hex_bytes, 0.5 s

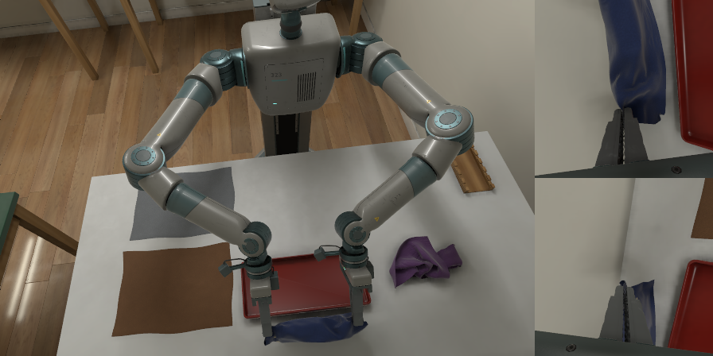R -54 955 104, 8 71 -70, -8 71 70, 4. L 184 963 129, 8 71 -70, -8 71 70, 3. Base. Camera 1934, -5 86 51, 100 6 0

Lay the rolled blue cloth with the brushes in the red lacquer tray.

7FD8CA8C1800800800FAE8038D08BB800800800FD0800800800
